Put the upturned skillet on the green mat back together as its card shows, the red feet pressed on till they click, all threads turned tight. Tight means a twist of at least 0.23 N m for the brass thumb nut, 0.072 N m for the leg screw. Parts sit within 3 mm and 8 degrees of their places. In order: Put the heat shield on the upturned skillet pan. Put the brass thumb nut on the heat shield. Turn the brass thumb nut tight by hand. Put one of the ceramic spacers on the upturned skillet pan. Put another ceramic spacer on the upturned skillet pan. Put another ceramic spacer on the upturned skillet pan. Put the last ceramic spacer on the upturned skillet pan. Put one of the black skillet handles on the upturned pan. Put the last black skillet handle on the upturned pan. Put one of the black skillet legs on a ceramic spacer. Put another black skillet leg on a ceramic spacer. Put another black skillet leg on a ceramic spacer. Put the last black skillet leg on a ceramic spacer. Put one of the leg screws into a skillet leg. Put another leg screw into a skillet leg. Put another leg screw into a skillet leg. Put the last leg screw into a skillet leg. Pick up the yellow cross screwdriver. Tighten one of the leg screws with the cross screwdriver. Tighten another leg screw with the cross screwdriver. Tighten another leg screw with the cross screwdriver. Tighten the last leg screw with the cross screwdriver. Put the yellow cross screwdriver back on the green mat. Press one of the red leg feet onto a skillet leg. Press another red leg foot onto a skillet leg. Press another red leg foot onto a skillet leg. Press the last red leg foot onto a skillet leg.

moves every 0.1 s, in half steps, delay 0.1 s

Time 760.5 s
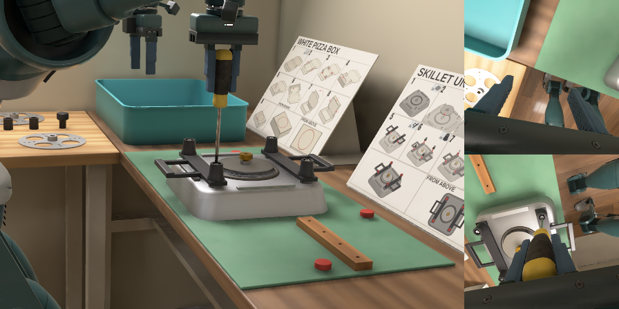C516 R494557560501600500410501456029e508498486 L446566661500600500549500413080e375521680

R499500501500380500500
R499500501500380500500
R500502500500380500500e503512500
R500502500500382500500
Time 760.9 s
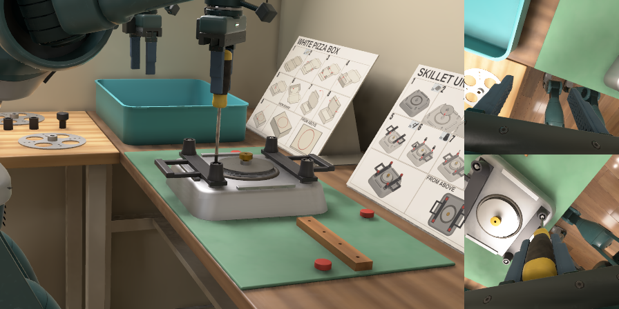C516 R494557561501600500478501402029e509502487 L446567661500600500549500413080e375521680

R499500501500382500500
R499502501500388500500e504512501
R500506500500428500500
R500510500500482500500
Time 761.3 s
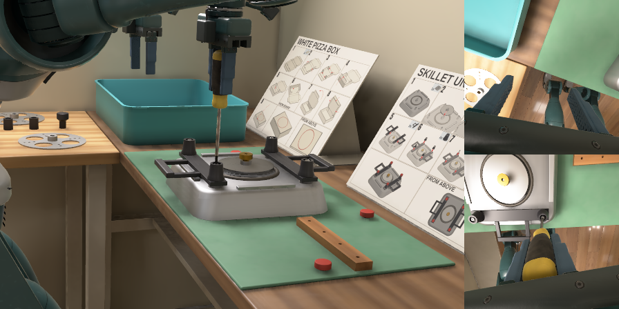C516 R494558561500600500560500420029e510505487 L447566661500600500549500413080e375521680

R500510500500544500500
R500508500500584500500
R500506500501566501500
R500506500501528501500
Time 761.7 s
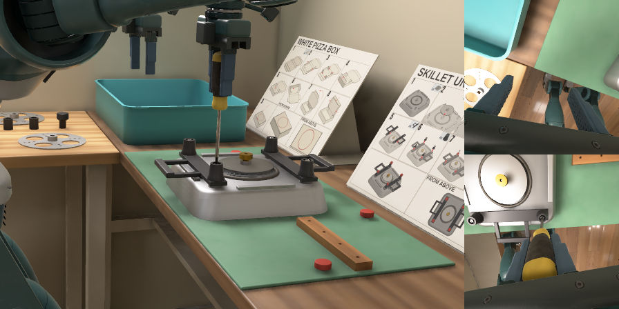C516 R494558561501600500543500410029e510505487 L446567661500600500549500413080e375521680

hold
hold
R500506500500550500500e497490497
R500506500500600500500
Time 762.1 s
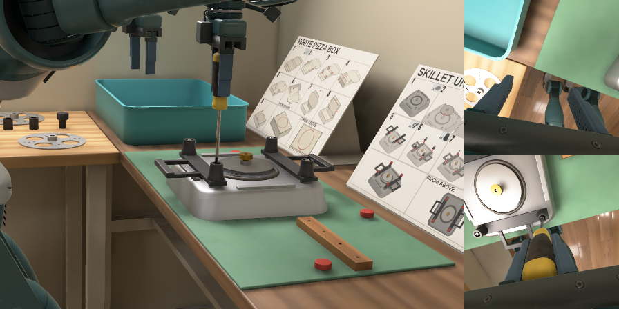C516 R494558561501600500532500405029e510505487 L446567661500600500549500413080e375521680

R500506500501620501500
R500506500501622501500e497488494
R500506500501622501500
R500506500500622500500
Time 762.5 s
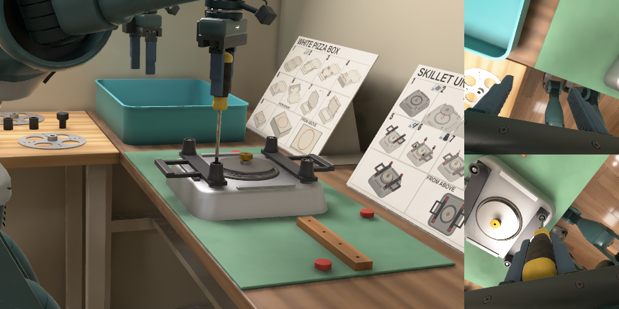C516 R494558561501600500454500411029e509501487 L446566661500600500549500413080e375521680

R500506500500622500500e496486499
R500506500503622500500
R499506499503624500500
R497506500501622499500e494482500
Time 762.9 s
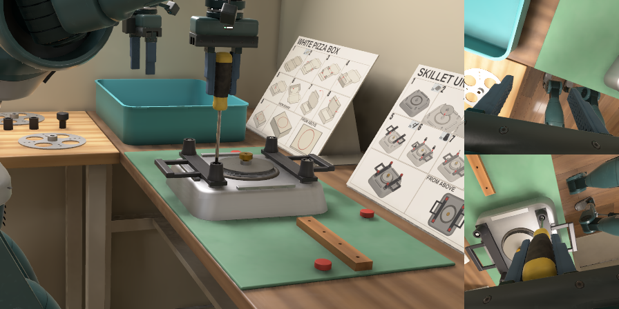C516 R494558560501600500402501480029e508498486 L446567661500600500549500413080e375521680

R499506501500622500500
R499506501501622501500
R500506500501622501500e493482499
R499506501501622501500
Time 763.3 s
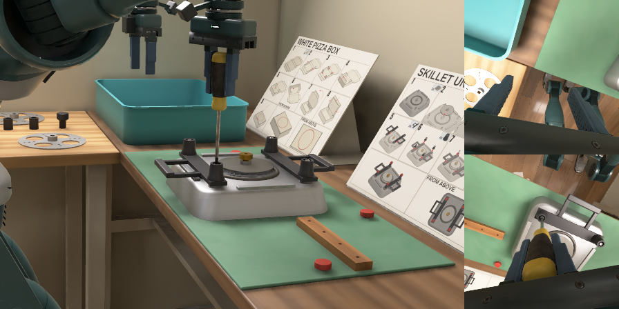C516 R494558560501600499423501564029e507495487 L446566661500600500549500413080e375521680

R499506501500622500500
R499506501500622500500
R499506501501622501500e490478502
R499506501501624501500
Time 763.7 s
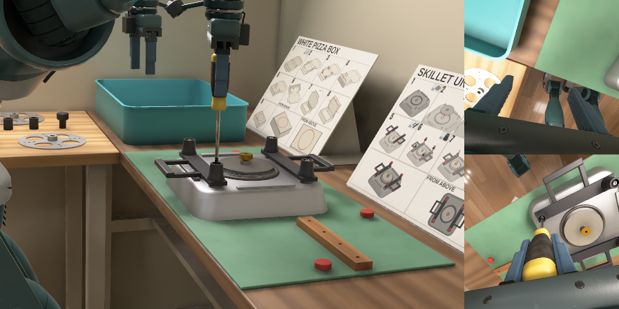C516 R494558560501600499501501600029e506491487 L446567661500600500549500413080e375521680

R497506503500622500500
R497504503500614500500
R499498501501572501500
R500490500501520501500
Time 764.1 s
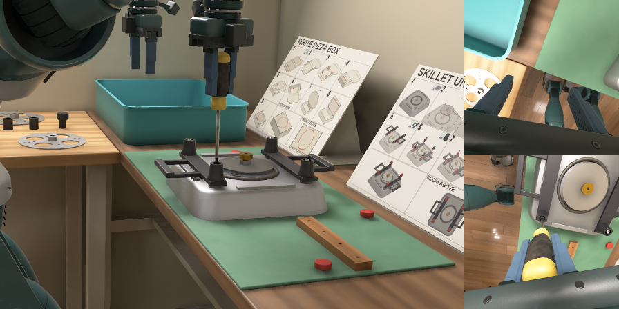C516 R493558561501600499578500563029e503486488 L446567661500600500549500413080e375521680

R500490500501456501500
R500496500500406500500e507514496
R501502499500384500500
R501500499500382500500
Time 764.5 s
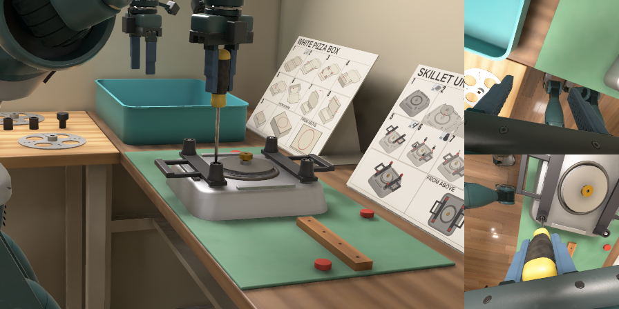C516 R493557560500600500560500580029e504487487 L446566661500600500549500413080e375521680

R501500499500382500500e508518497
R500500500500380500500
R501500501501378499500
R503500500500380500500e506518497
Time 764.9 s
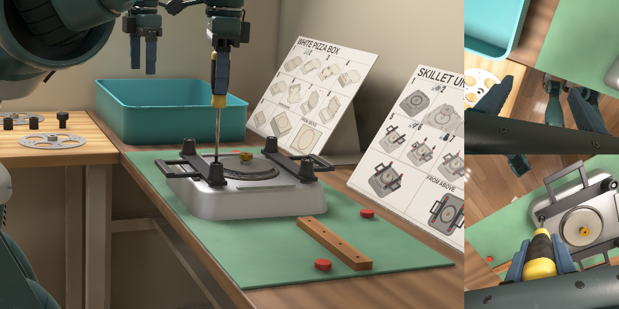C516 R493557560501600500476500597029e506492487 L446566661500600500549500413080e375521680

R501500499500382500500
R500498500500382500500
R500500500500380500500e506516500
R501500501500378500500
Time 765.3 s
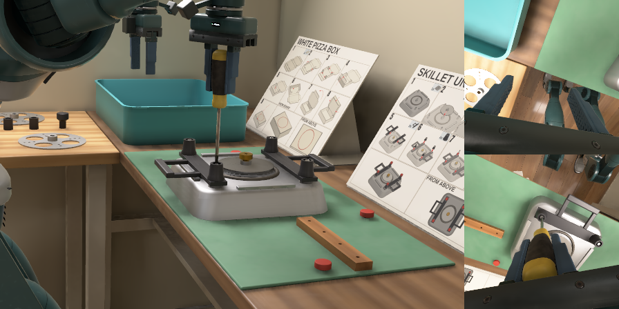C516 R494557560501600500410501543029e507496486 L446566661500600500549500413080e375521680

R501500501500380500500
R501500501500380500500e506514500
R501500501500380500500
R500500500500380500500
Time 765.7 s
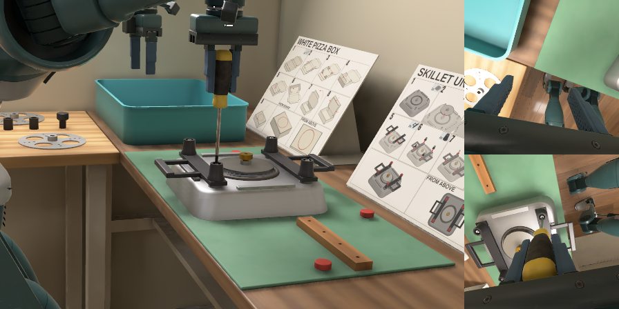C516 R494557561501600500410501456029e508500486 L447566661500600500549500413080e375521680

R499502501500382500500e504514498
R499500501500380500500
R499500501500380500500
R499500501500380500500e503512503
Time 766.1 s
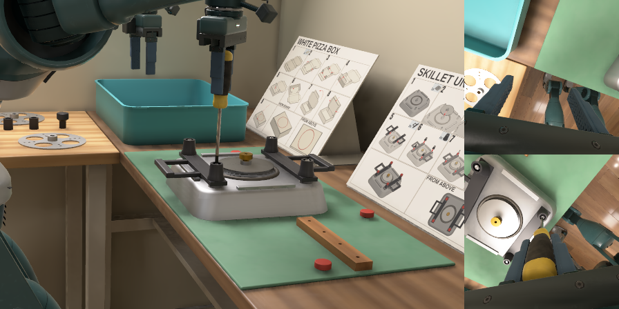C516 R494557561501600501477501403029e509503486 L446567661500600500549500413080e375521680

R500502500500380500500
R499502499500388500500
R499506499500430500500
R500510500499482499500
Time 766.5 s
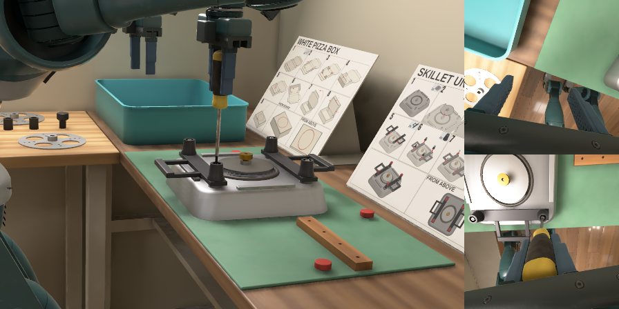C516 R494558561500600501560501420029e510506487 L446567661500600500549500413080e375521680

R500508503500544500500e499492501
R501508501500584500500e498490496
R500506500501566501500e498496496
R500506500501528501500
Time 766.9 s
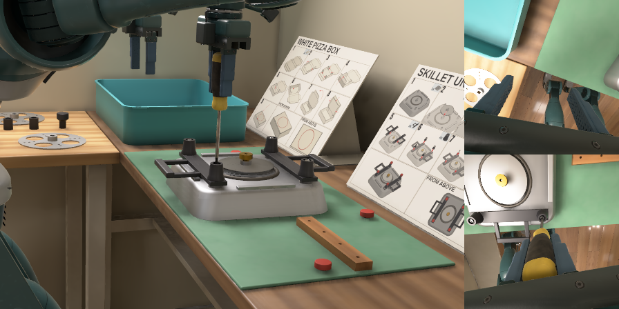C516 R494558561501600500543500410029e510505487 L446566661500600500549500413080e375521680

hold
hold
R500506500500550500500
R500506500500600500500e498492496
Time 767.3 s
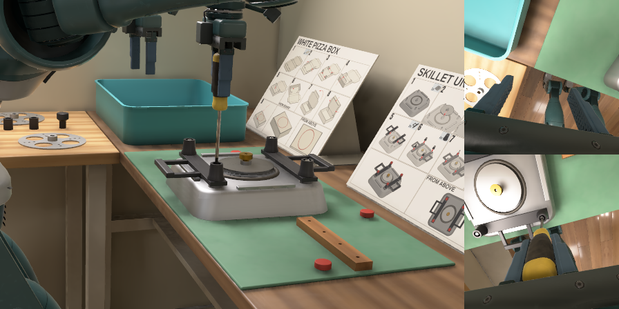C516 R494558561501600500532500405029e510505487 L446567661500600500549500413080e375521680

R500506500501620501500
R500506500501622501500e496486496
R500506500501622501500
R500506500500622500500
